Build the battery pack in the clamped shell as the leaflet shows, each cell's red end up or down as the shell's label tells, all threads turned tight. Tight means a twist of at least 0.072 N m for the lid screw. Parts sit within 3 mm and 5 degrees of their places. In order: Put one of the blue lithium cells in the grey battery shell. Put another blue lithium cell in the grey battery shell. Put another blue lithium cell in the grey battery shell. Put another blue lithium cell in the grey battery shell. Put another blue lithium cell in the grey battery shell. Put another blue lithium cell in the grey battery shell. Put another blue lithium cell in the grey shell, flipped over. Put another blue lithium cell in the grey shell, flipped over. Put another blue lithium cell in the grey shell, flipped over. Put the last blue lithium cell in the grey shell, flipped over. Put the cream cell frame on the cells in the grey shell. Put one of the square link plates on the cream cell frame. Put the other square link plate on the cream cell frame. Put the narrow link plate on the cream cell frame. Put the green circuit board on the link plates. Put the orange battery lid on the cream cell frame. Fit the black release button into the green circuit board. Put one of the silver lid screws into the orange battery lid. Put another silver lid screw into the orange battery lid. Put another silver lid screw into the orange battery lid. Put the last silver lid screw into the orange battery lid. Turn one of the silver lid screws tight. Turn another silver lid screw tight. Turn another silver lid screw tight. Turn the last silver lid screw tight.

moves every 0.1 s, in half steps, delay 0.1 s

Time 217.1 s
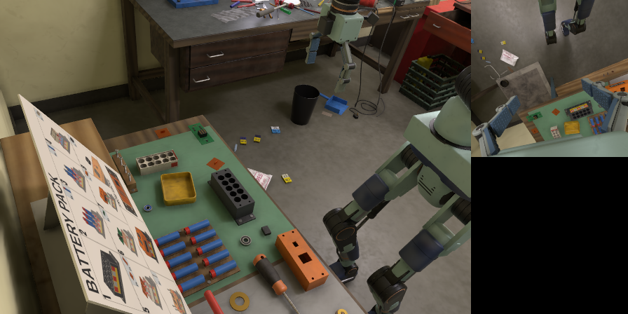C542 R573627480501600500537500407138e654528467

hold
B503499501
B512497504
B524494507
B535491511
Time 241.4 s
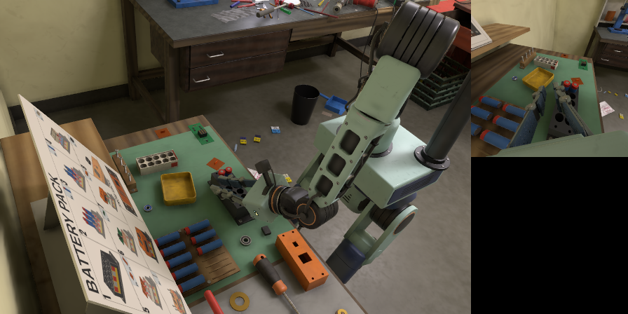C542 R508675415437555554545469584020e571550396

R478514436484458441500
R478514436484458441500
R476512437483458444500
R477512441484460449500
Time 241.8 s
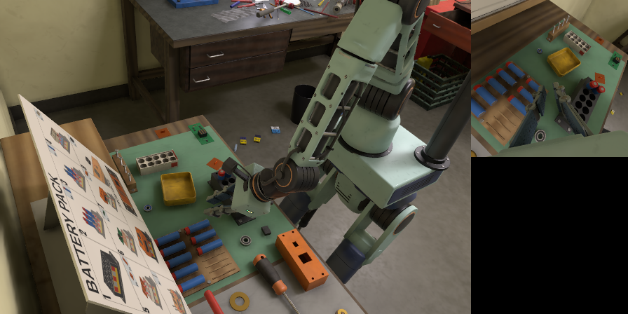C542 R504678401455584529502468595020e564542414

R478512443486462448500
R480514442484462446500
R482512445486464448500
R486512452485468455500
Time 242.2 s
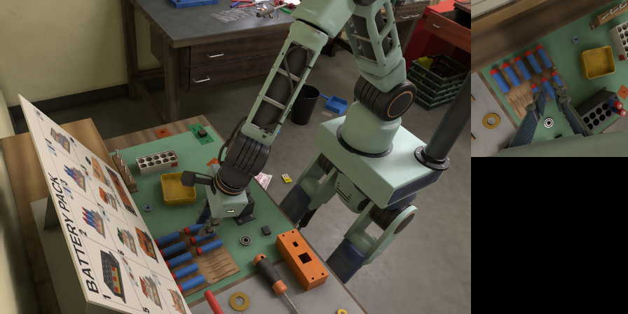C542 R499680389485598512465484592020e545549428

R491508463487476465500
R495506477492486477500
R500504488496492486500
hold
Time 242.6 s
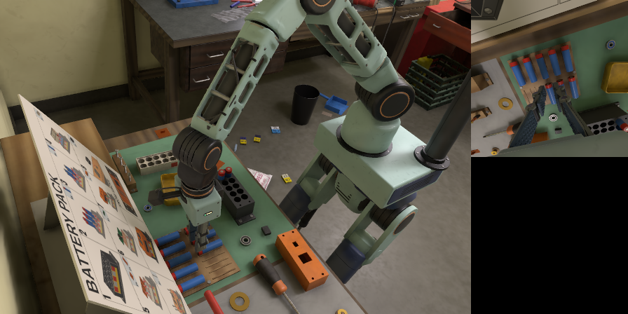C542 R497681382506600505449499586020e535557432

R500502500
hold
hold
hold
R500508500
